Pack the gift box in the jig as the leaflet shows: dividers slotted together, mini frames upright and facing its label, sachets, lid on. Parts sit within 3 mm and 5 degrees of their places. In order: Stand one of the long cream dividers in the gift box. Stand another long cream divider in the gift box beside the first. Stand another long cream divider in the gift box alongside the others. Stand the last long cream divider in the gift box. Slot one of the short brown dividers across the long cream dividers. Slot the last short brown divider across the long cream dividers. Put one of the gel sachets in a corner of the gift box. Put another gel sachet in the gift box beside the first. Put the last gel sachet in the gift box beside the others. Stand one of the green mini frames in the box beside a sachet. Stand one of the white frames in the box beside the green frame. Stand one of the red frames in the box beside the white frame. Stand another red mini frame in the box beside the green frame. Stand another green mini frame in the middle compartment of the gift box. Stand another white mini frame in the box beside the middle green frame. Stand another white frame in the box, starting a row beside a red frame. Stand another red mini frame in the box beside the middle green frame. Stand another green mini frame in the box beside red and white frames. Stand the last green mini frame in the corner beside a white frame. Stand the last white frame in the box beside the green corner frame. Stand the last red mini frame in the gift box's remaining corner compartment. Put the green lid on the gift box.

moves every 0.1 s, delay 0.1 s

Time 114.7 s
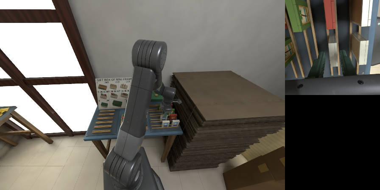C540 R547658373499600500506500400029e508527332

hold
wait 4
R498499500
hold
R499499499
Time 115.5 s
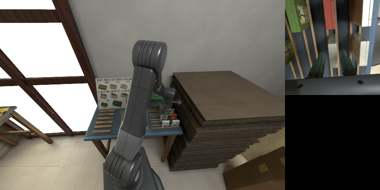C540 R547658373499600500506500400029e507527332

hold
R500499499500500499481
hold
hold
hold
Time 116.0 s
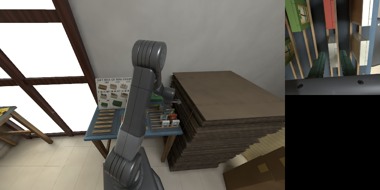C540 R547658373500600500506500400016e507527332

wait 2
R499498499500500500493
R499490499
R499479499
R499465499
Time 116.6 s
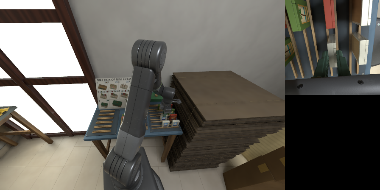C540 R547656373500600500506500400015e506525329

R496456499
R486455498
R474462497
R461477497500500501500
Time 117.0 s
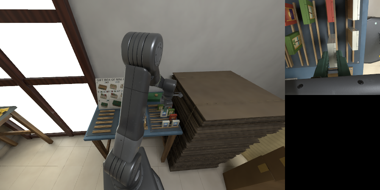C540 R543638373500600500506500400015e497517317

R453491497
R449500496
R448503496
R449503496
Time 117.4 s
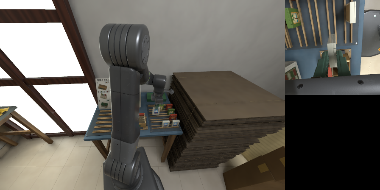C540 R523634372500600500506500400015e488514310

R451503496
R458503496
R466502497
R476501498
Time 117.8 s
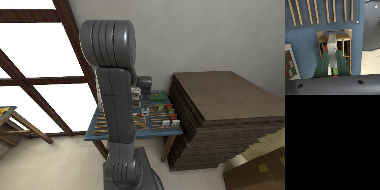C540 R504636370500600500506500400015e482513307

R486501499
R494501499
R498500499
hold
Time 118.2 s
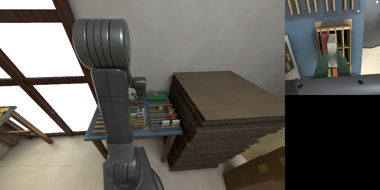C540 R498636370500600500506500400015e481513306

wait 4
R500500500
hold
hold
hold
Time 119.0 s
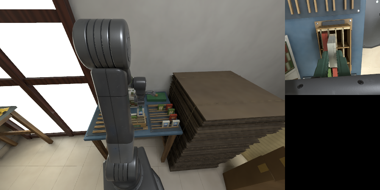C540 R498636370499600500506500400015e481513306

R500509499
R501519499
R501522499
R500522499
